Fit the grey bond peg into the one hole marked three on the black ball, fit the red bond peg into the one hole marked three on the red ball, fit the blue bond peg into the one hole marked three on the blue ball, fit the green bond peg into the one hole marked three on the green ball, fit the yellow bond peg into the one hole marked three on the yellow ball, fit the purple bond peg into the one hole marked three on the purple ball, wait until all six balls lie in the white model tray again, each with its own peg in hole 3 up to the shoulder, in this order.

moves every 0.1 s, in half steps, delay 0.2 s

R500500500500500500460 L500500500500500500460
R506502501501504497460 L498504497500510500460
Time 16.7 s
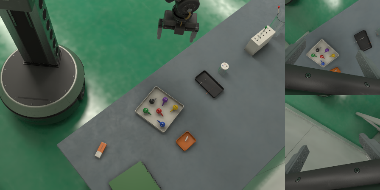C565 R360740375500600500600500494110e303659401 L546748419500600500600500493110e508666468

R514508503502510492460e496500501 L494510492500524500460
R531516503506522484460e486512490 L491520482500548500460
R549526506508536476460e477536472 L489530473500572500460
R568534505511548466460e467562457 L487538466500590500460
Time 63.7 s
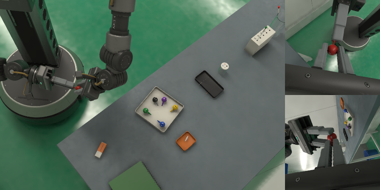C565 R453775379597510477490600502005e322771402 L456776377437577515523500597022e497675419

hold
hold
R506500498
R512500497
R517500496
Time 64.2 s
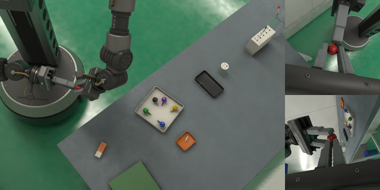C565 R453775379597510477491600502005e323771402 L456776377438577514523500597022e497675419

R517500496
hold
hold
hold
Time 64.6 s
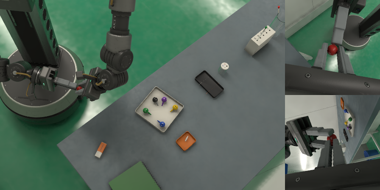C565 R455775379597510477491600502005e325771402 L457777377438577514522500597022e497675419

R503500501
R498500501
R494500502
R491500504
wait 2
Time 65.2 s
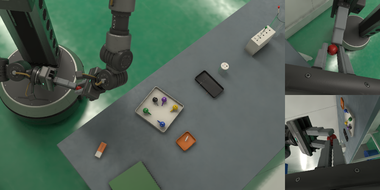C565 R454775379597510477491600502005e324771402 L456776377438577514523500597022e497675419

hold
hold
R497500499500500500515
R497500499500500500513
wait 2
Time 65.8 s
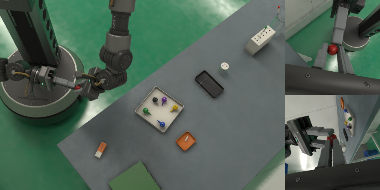C565 R454775379597510477491600502005e323771402 L456776377437576515523500597022e497675419

R498498501 L500500500
R491498504 L512500497
R480498506 L530504494502496499500
R467498508 L565514490509472489500
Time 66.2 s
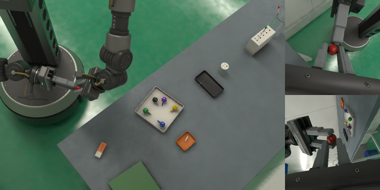C565 R453775379597510477491600502018e323771402 L456776377437576515523500597022e497675419

R459494511 L597524486518444476500
R461496509 L617532484524424467500
R472496509 L624536487526416463500
R486498504 L628536487526412463500
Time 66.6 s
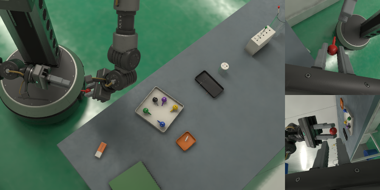C565 R447775380597510477490600502018e317773401 L468779375441580508504493600022e500676422

L630536486524410464500
L630536486518406469500
L631534487509402474500
L633532486500400478500
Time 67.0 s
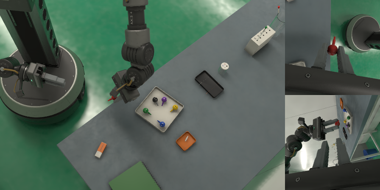C565 R444774381597510477491600502018e313774401 L493786373461592494445482581022e504679427

L631532487496400479500
L626536488497402481500
L618538489496410483500
L581550492497440488500
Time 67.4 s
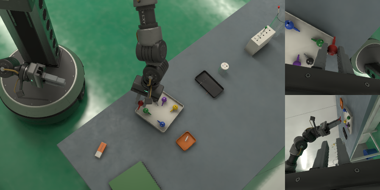C565 R444774382597510478491600502018e313774401 L520793370485597479404491526022e511686433

L538558496497470492500
L512552499499490496500
L502534499
L499518498
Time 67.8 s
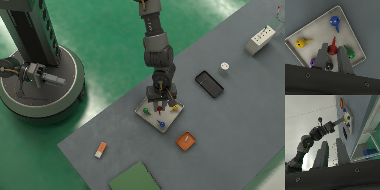C565 R444774381597510477491600502018e313774401 L537803369504597475402499482022e513696432

L497510499
L497506499
hold
hold
